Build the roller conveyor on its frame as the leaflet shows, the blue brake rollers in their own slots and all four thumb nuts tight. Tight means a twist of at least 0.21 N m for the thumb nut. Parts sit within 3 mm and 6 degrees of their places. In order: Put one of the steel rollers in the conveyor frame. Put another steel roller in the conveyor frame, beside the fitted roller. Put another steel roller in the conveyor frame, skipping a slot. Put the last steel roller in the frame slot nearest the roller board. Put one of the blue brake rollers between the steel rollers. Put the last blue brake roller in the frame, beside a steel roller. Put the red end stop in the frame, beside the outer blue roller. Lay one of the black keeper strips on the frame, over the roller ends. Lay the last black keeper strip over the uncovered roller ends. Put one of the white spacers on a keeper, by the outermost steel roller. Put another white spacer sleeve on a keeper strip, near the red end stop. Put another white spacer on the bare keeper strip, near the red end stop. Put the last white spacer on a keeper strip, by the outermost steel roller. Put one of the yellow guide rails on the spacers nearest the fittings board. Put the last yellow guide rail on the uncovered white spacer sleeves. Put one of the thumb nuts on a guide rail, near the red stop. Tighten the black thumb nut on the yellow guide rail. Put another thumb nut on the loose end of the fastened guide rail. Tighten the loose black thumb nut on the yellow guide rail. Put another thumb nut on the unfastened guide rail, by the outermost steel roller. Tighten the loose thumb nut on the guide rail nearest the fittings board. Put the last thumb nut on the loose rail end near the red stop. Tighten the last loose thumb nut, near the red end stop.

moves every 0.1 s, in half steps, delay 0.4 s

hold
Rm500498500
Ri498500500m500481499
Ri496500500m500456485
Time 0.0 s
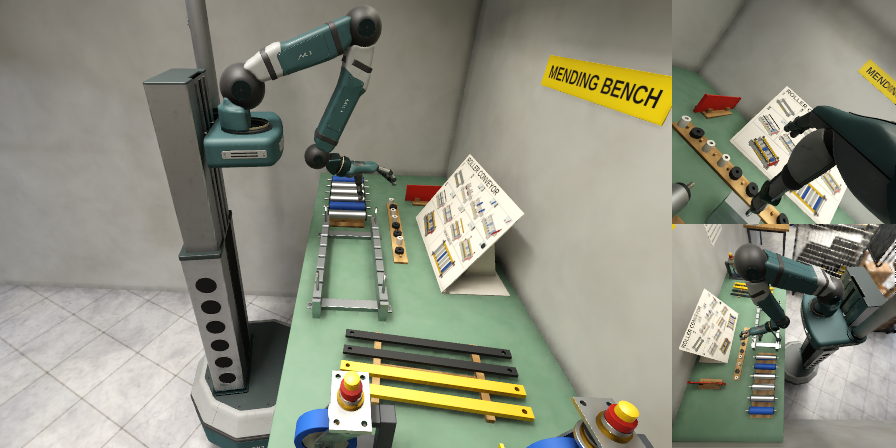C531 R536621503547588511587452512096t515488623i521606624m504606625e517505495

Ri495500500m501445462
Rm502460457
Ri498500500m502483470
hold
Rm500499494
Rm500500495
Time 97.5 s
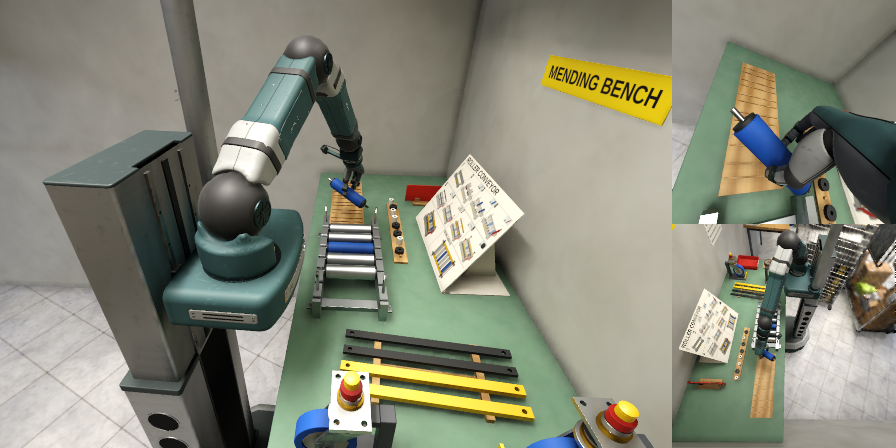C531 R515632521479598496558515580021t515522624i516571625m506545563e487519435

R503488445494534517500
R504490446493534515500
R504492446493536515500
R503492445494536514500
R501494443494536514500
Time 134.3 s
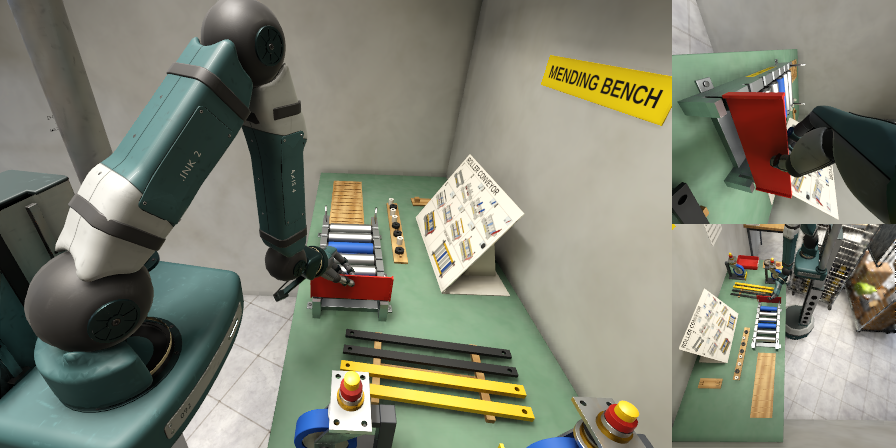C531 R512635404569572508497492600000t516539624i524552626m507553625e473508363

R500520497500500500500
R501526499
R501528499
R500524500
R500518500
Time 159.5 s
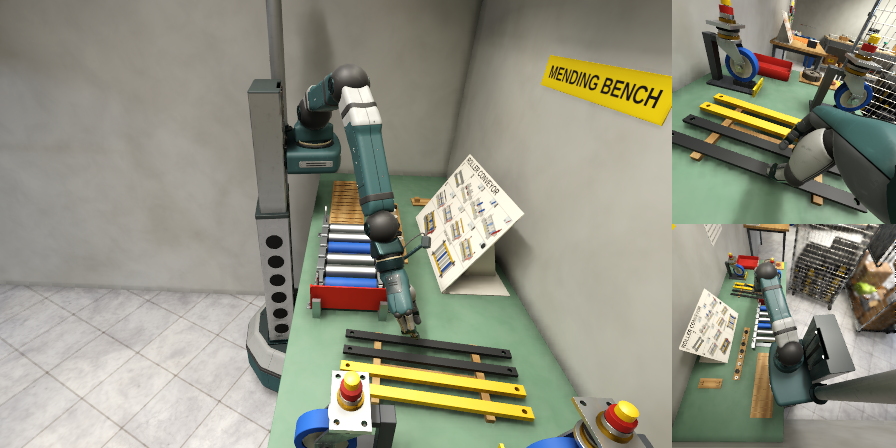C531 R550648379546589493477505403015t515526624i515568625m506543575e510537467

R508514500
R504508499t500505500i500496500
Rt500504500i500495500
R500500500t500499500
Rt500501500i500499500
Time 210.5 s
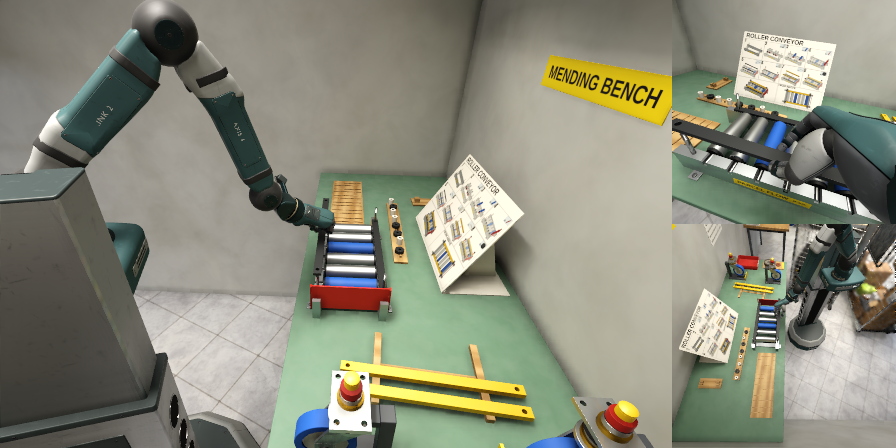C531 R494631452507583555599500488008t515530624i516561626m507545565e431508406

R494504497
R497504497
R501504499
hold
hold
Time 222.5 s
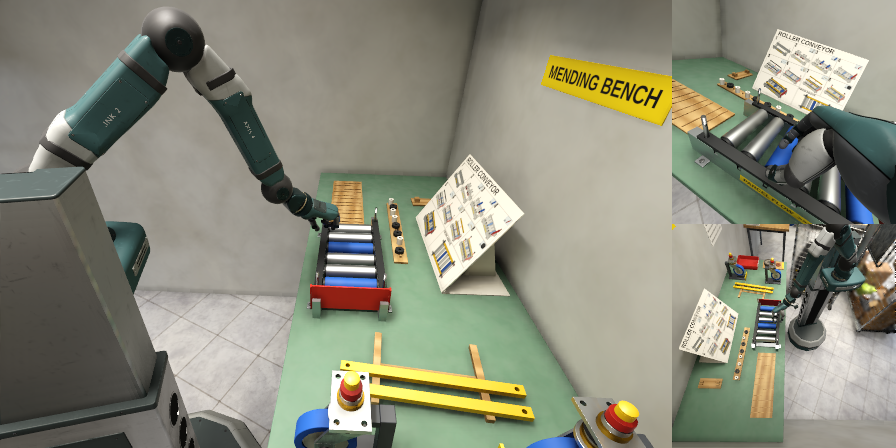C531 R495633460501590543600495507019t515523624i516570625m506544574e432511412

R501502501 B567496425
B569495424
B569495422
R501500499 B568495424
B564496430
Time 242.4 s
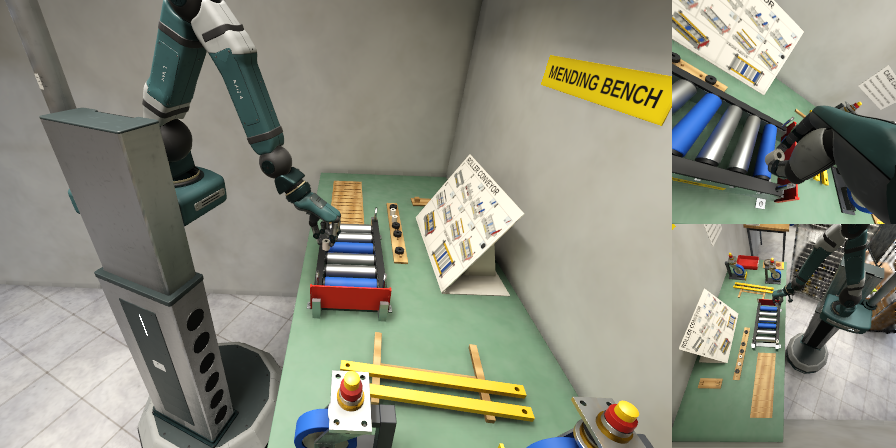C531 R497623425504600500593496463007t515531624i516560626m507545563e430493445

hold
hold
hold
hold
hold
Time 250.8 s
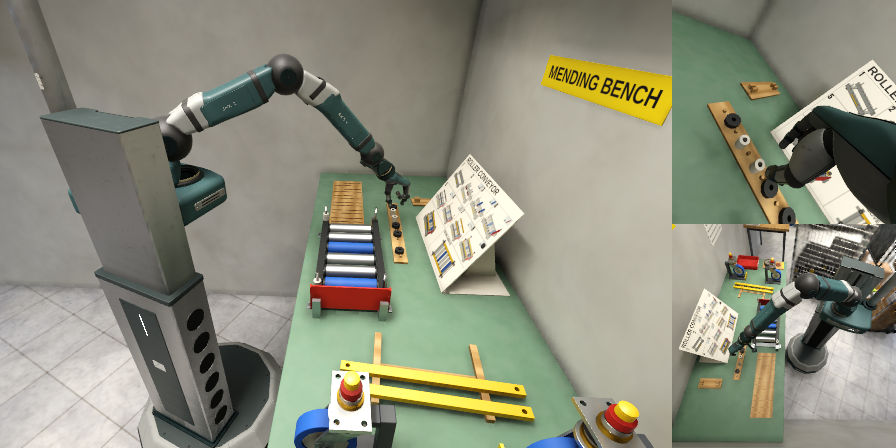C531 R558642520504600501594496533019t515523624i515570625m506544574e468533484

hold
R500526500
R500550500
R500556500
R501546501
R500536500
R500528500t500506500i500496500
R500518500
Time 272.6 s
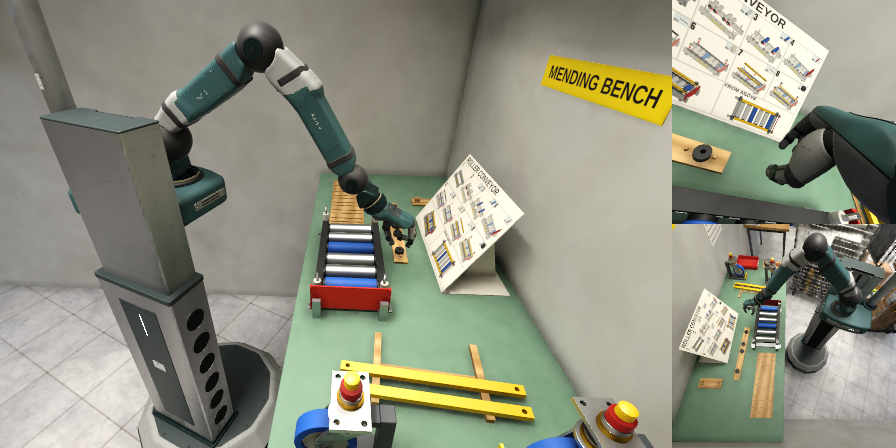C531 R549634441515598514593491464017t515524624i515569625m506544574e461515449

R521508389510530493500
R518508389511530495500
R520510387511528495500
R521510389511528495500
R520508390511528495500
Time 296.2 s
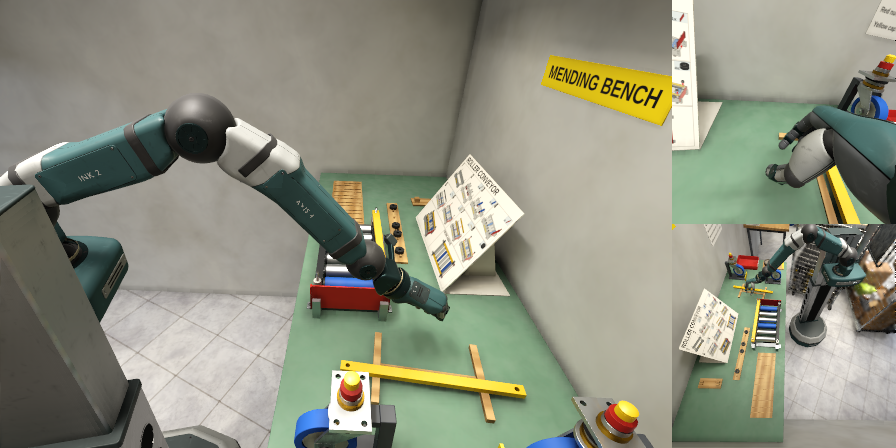C531 R557641387526586545587500450017t515524624i515569626m507544575e453537370

B527499475
R500500500 B532499470
B538499466
R500500500 B544499462
B549498456
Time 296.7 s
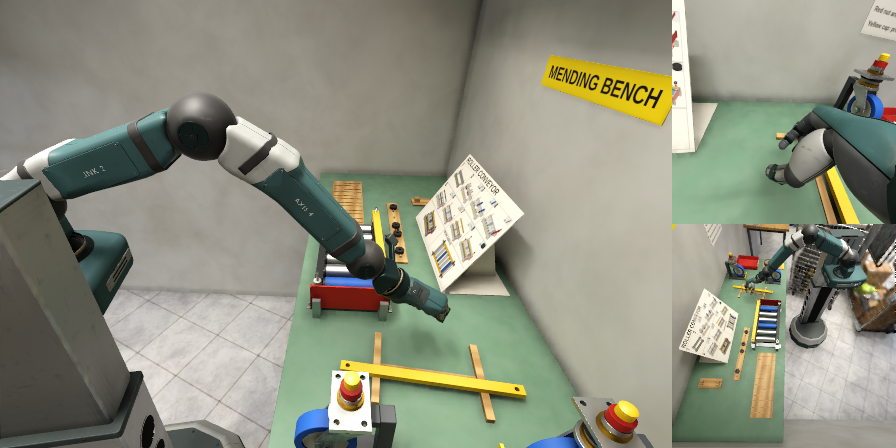C531 R557640386528586544584500446017t515524624i515569626m507544575e452537373

B553498451
B557497448
R500500500 B561497444
R500500500 B565496441
B568496438
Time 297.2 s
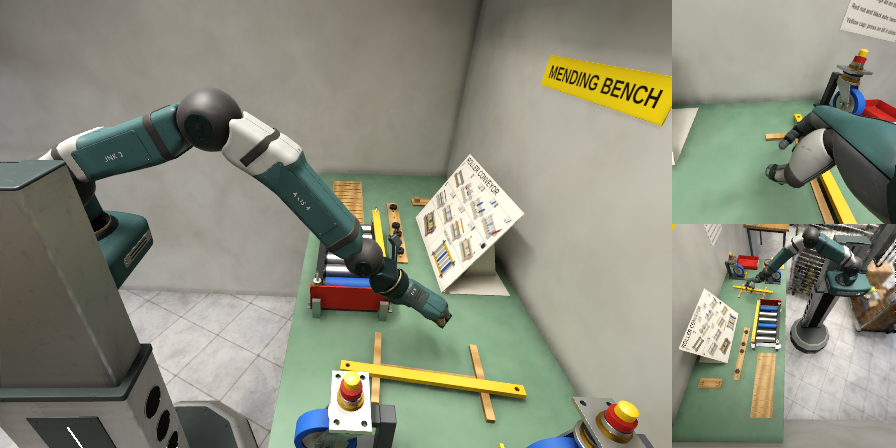C531 R557640381534586539576500435017t515524624i515569626m507544575e452537383

B571496436
B573495434
B575495432
B576495431
B577495432
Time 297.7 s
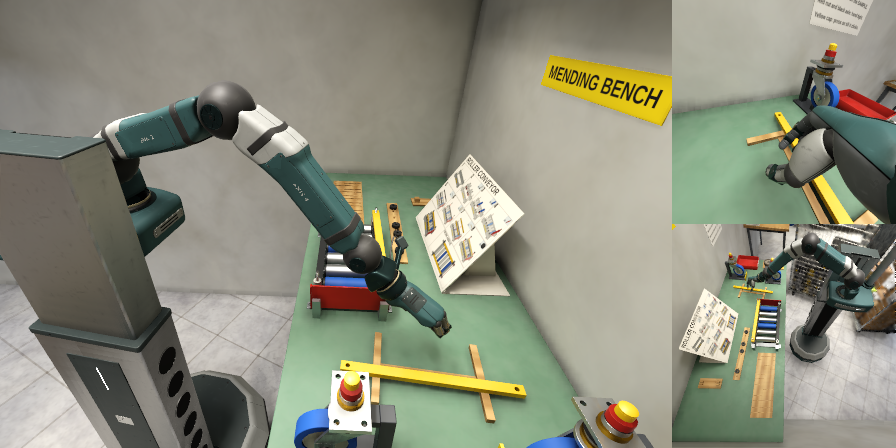C531 R557640375541586531560500420017t515524624i515569626m507544575e454537398

B577495430
B577495431
B576495431
B575495432
B573495434
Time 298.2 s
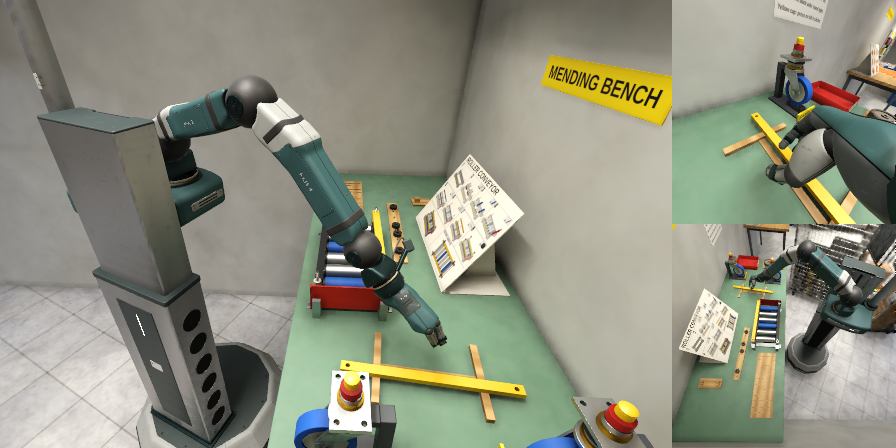C531 R555640369548586520539500408017t515524624i515569626m507544575e461537417

B572495436
B569495439
B565496442
B561496446
B558496449
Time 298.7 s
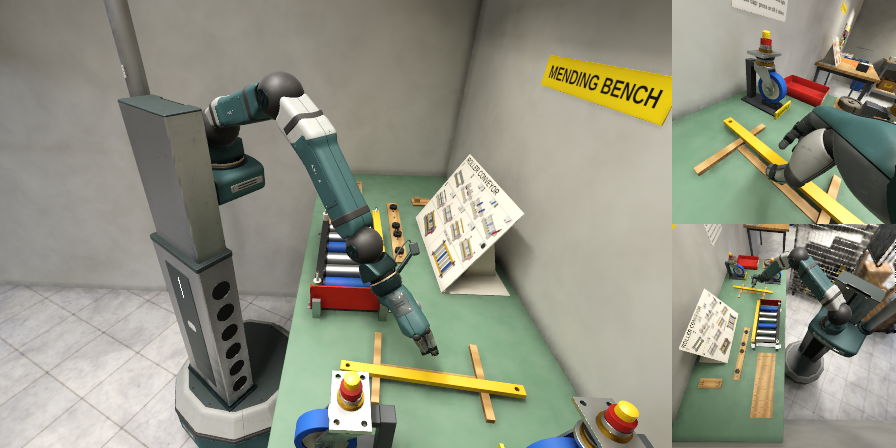C531 R552640363551586507515500401017t515524624i515569626m507544575e473537433

B553497453
B549497458
B543498463
R499500499 B538498468
B533499474
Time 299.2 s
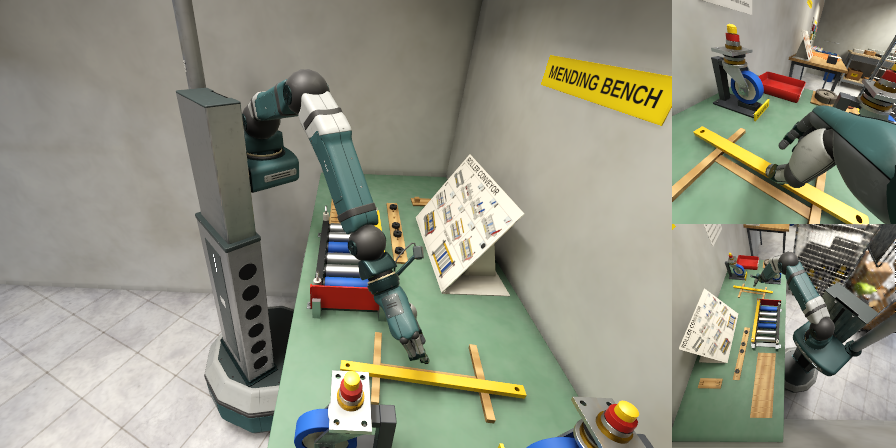C531 R547640359552586497493500400017t515524624i515569626m507544575e485537444

R500500500 B527499479
B521499485
R500500500 B515499489
B509499494
hold
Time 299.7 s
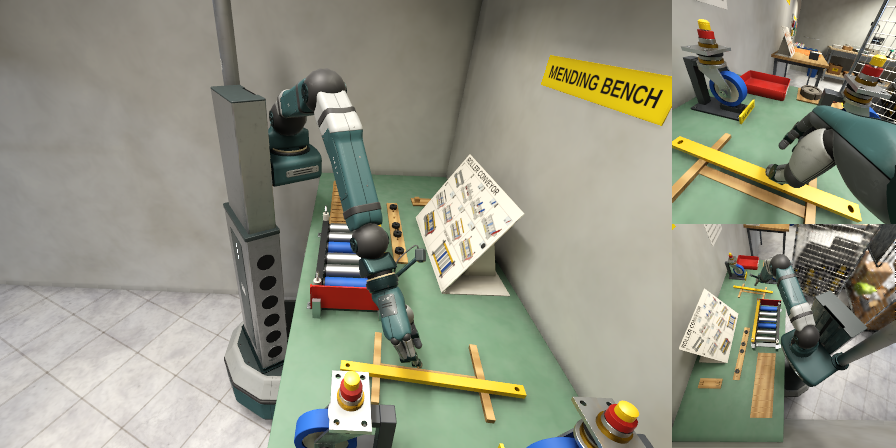C531 R545640357551586490480500402017t515524624i515569626m507544575e495537449

hold
hold
hold
R501500501
hold
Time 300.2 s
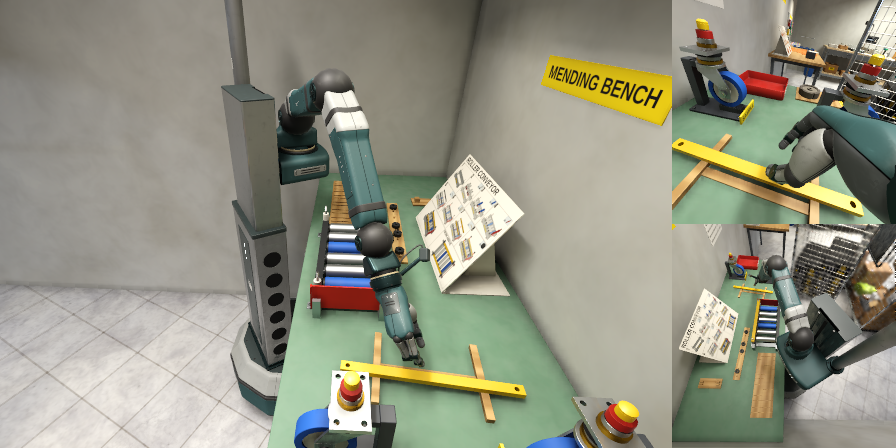C531 R546641357550586489478500402017t515524624i515569626m507544575e499537451

hold
hold
hold
B500500500
hold
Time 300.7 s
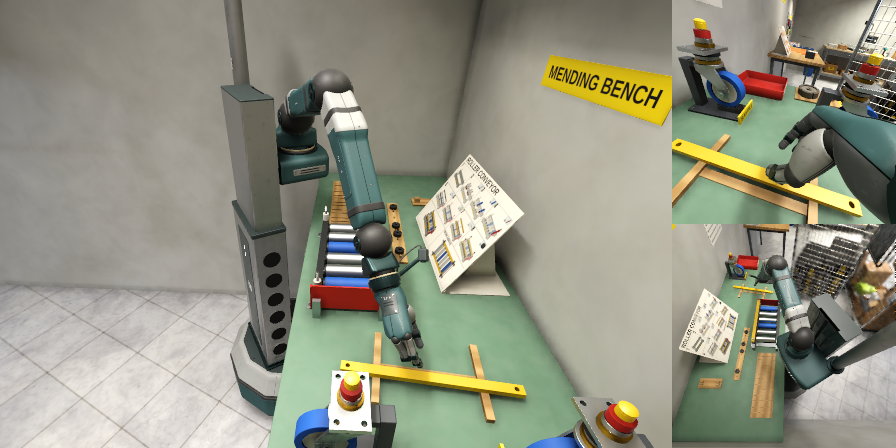C531 R545641357550586489478500402017t515524624i515569626m507544575e498537451

hold
R506522500
R513546502
R520560500500498500500
R524558496500498500500
R523548498500498500500
R520538498500498500500
R517528498
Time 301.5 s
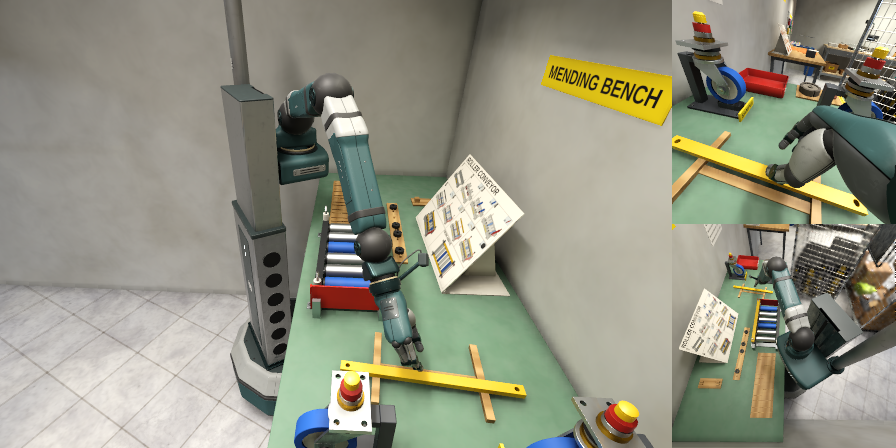C531 R546643357551585489478500402017t515524624i515569626m507544575e499540450

R513522499500498500500t500505500i500494500
R507514499
R504506499i500494500
Rt500504500i501494500
Rt499500500i500498499
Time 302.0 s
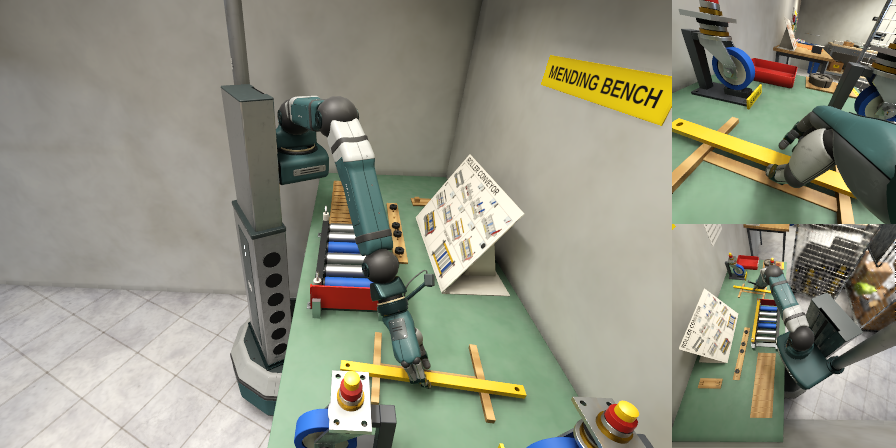C531 R551656356551585490480501402017t515524624i515569626m507544575e502552448

Rt500504499i500495498m500500499
Rt501508498i501491497m500500497
Rt501510497i502490497
Rm500500497
R500498500m500500497
R500486500t501508498i501492498m500500497
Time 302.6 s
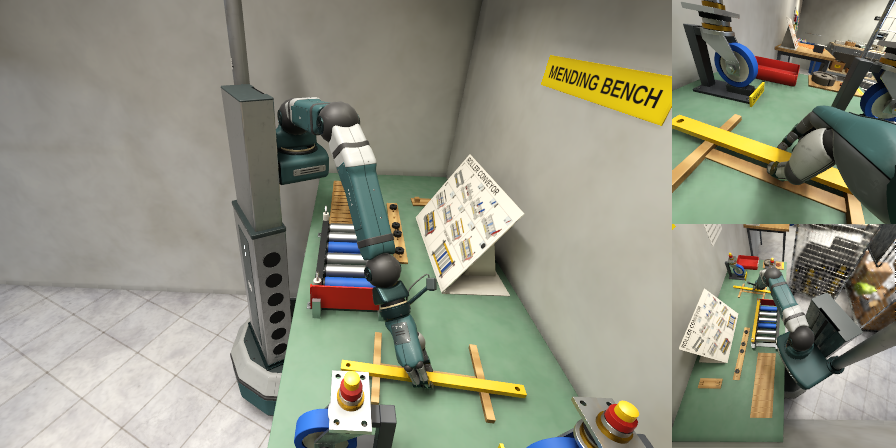C531 R553659356551585491481501402010t515528624i515563625m507544575e503554448

R499470501m500500497
R498450510t501507499i501493498m500500497
R499438525499498501500m500500497
R499438554499496501500m500500497
R498444579500494500500t501507498m500500497
R499446595501494501500i500494498
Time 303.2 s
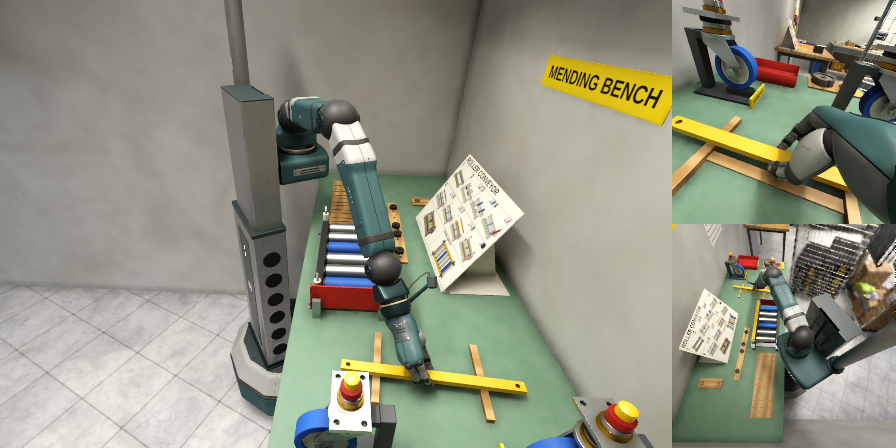C531 R553656356551585491481501402009t515529624i516562625m507544569e503551448

R500448602501492501500
R500446602501492501500
R500446602501492501500t501506499
R500446602501492501500
R500446602501492501500
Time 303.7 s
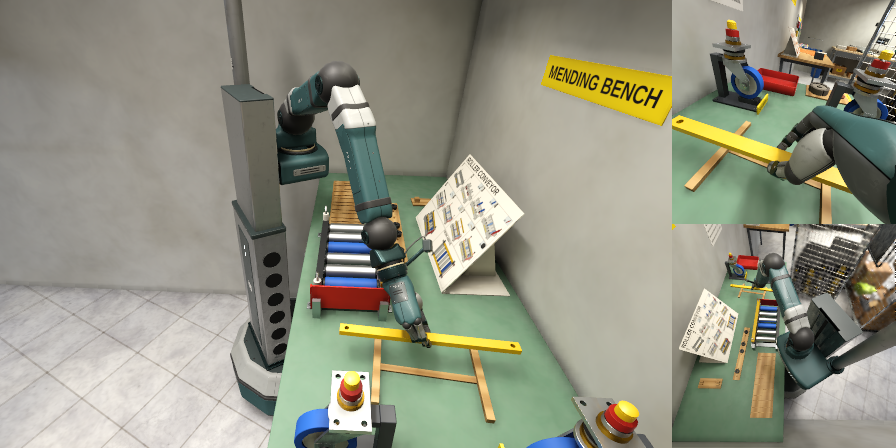C531 R552641371551586492484500401009t515529624i516562625m507544564e502531456

R500446602503490500500
R502446600503490500500
R505454592503490500500
R508462581503490500500
R508472561501492501500
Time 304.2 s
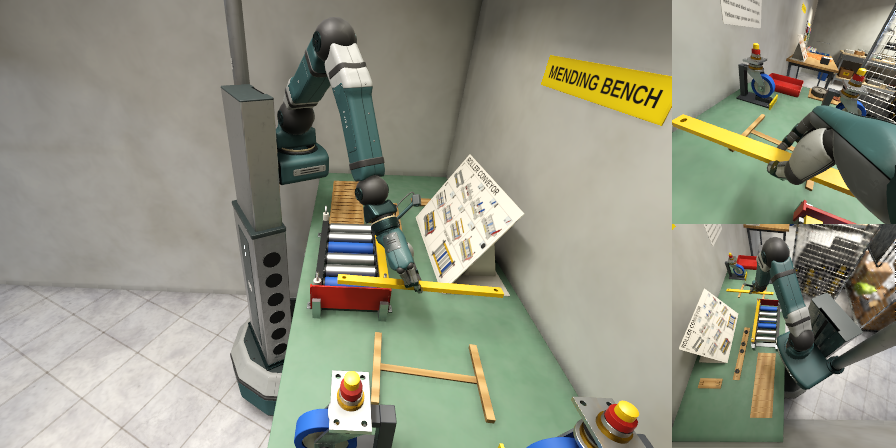C531 R551627397551586495491500400009t516529624i515562625m507544564e499510470

R508482540500494500500
R507492521
hold
hold
hold
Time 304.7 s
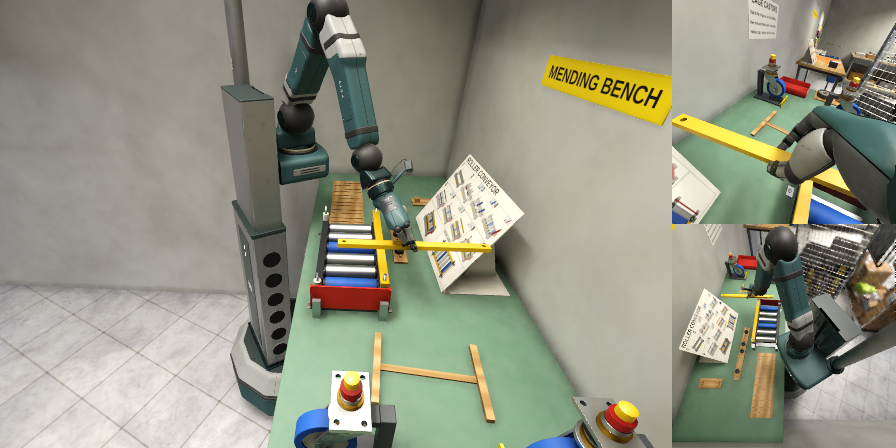C531 R551617417551586500498501400009t516529624i515562625m507544564e495498486

hold
hold
B499500502
B494500506
B488500512
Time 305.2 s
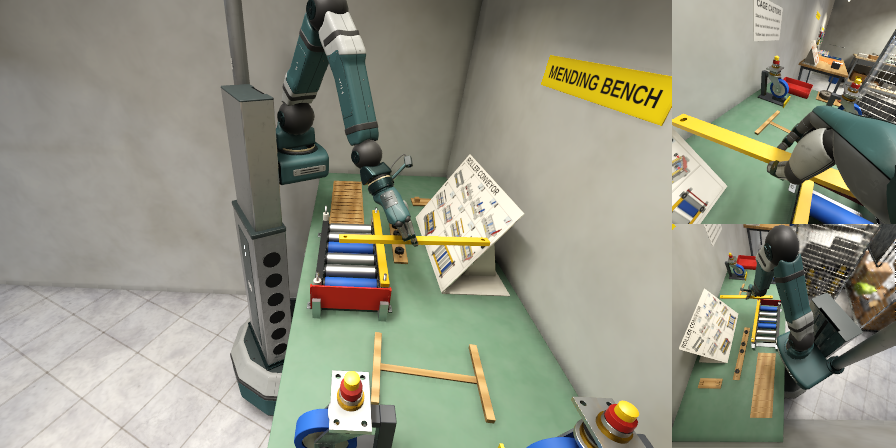C531 R551616421551586501500501400009t516529624i515562625m507544564e495497487

B481500518
B475500524
B469499530
R500498500 B463499536
B457499541
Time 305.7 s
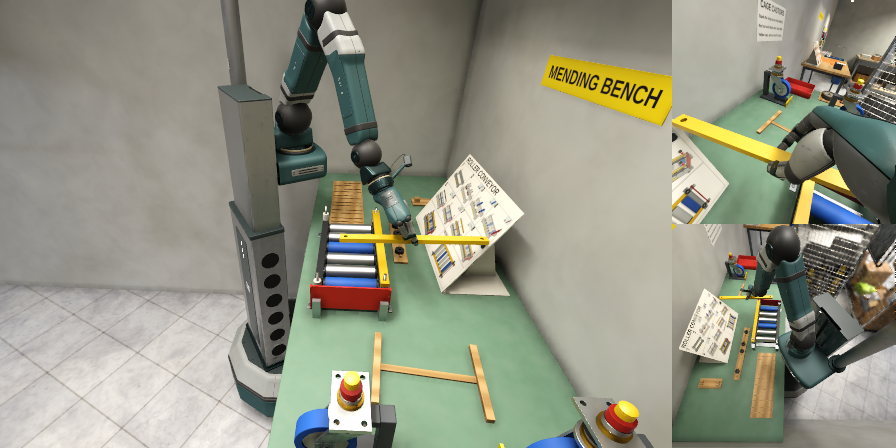C531 R551616422551586502503501400009t516529624i515562625m507544564e494497487

R499498501 B451498547
B446498554
B442497559
R501500499 B438497563
R503500500 B435496567
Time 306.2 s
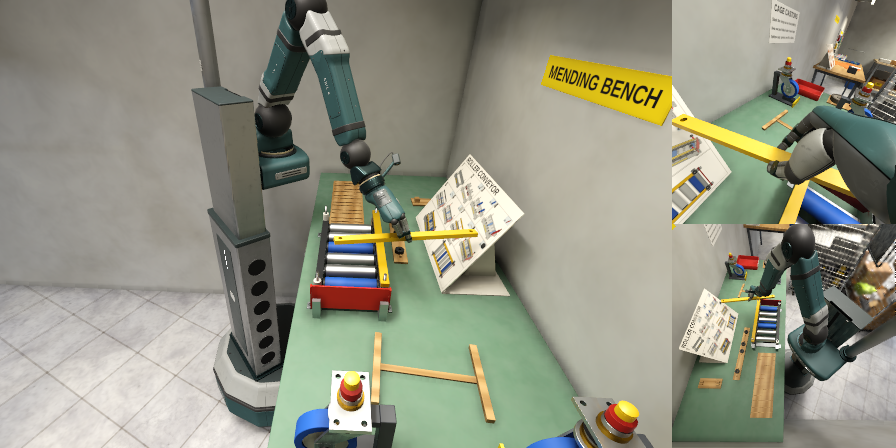C531 R547615425550586509516501401009t516529624i515562625m507544564e483497483

B432496569
B429495572
B426495574
B425495576
R500500500 B424494577
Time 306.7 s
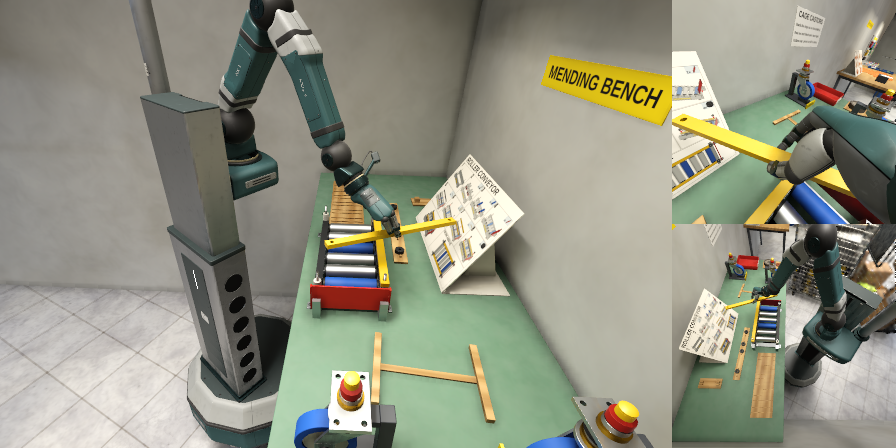C531 R539615430547586520538501407009t516529624i515562625m507544564e464497472

B423494578
Rt500507498i501494499 B423494577
R500500500500500500500 B424494576
B425494575
B427495572
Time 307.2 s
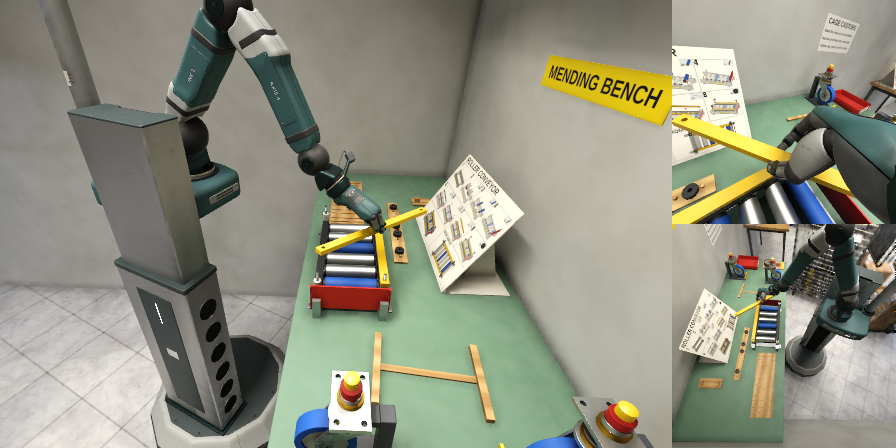C531 R530615433541586531559501419009t516529624i515562625m507544564e445497453

B429495570
R501498499 B433495568
B436495565
B439496560
B443496554
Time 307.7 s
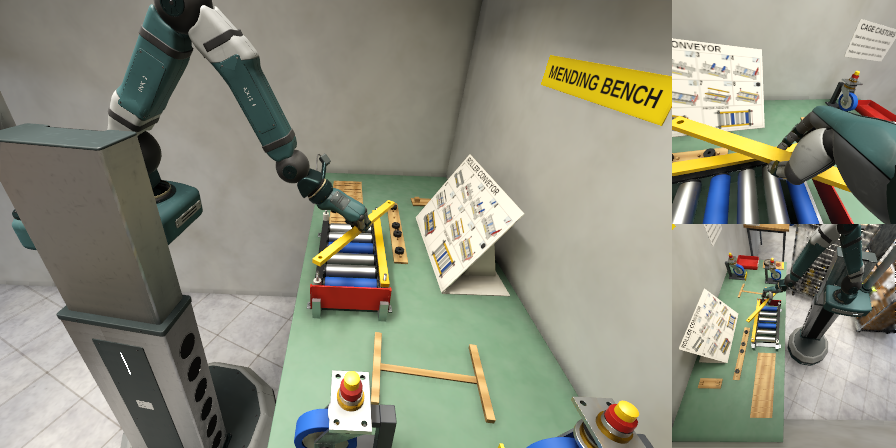C531 R518616433531586541579501439009t515530624i515563626m507544564e432497429

B448497549
B454497544
B459498538
R500500500 B465498532
B471498525
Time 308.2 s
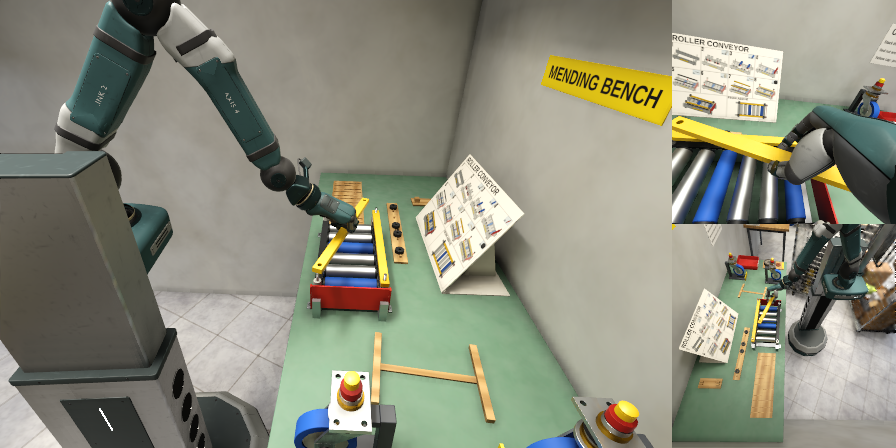C531 R508615431519586547592501461009t515530624i515563626m507544564e426497407

B477499519
R501500501 B484499511
B490499506
hold
hold
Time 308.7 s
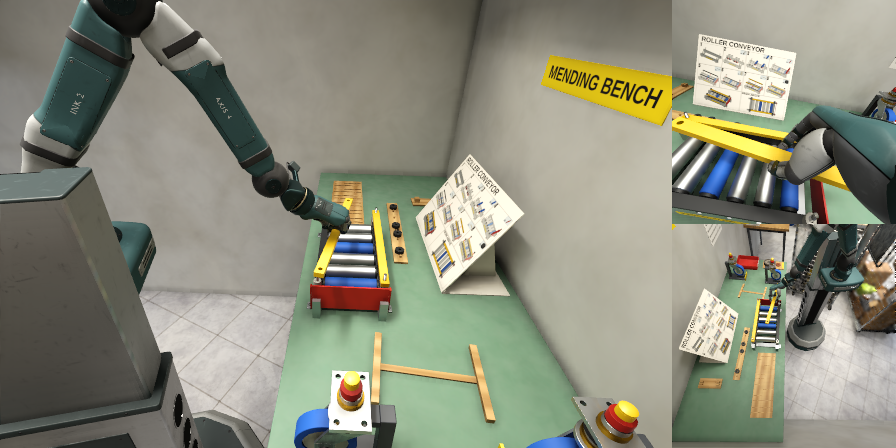C531 R503615429513586550597501474009t515530624i515563626m507544564e425497393

hold
hold
hold
hold
hold
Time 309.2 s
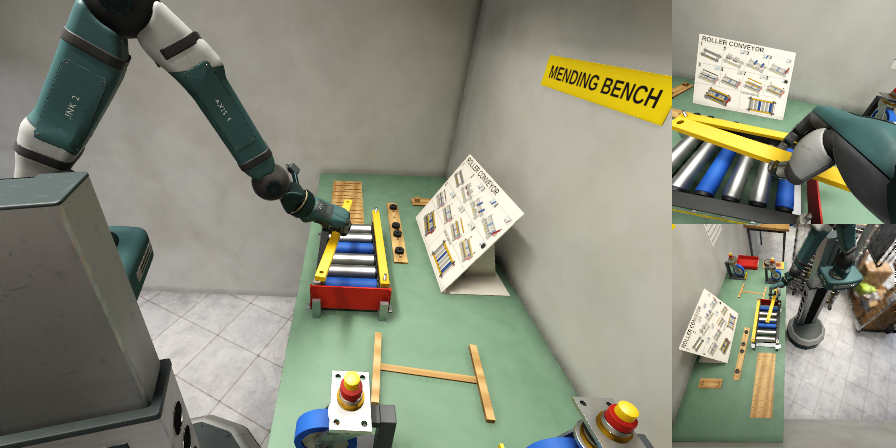C531 R504616427512586550597501475009t515530624i515563626m507544564e425497389

hold
hold
R492504518501496499500 B500500500
R483510541503492500500
R476518562504490499500
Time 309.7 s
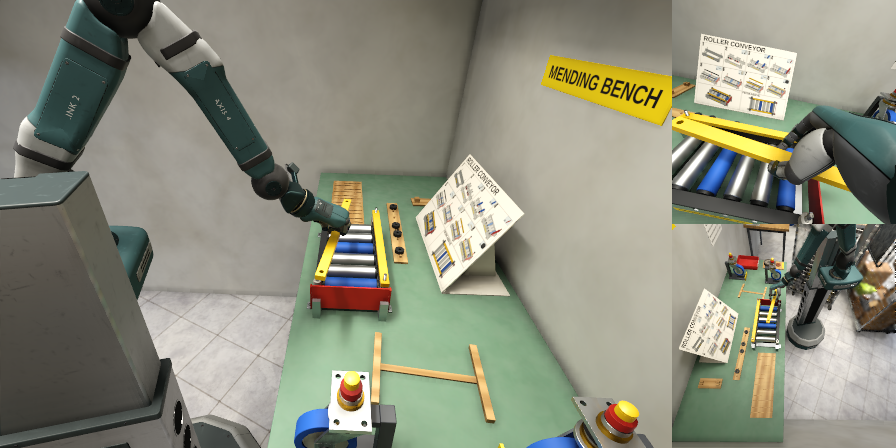C531 R503616427512586550597501476009t515530624i515563626m507544564e425497389

R473520573506488500500
R471520577507488499500
R471520577507488499500
R474524563504488499500
R480526546503492500500
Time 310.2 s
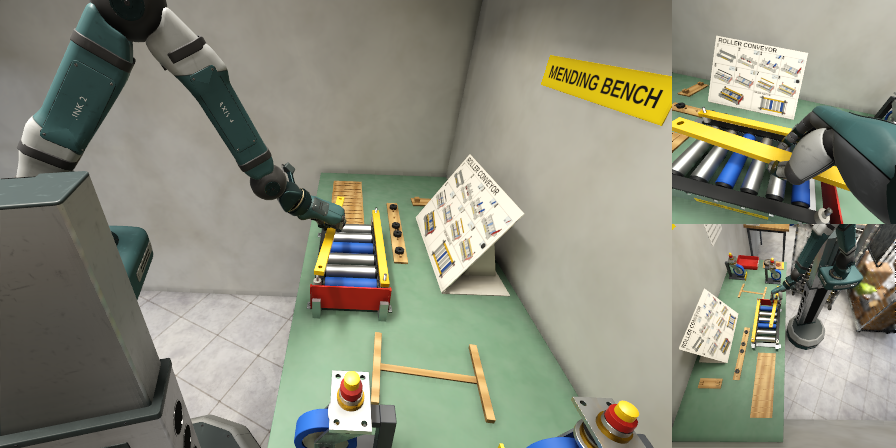C531 R500618436510585552598500481009t515530624i515563626m507544564e426498393

R489526527503496500500
R495524513
hold
R499504501
hold
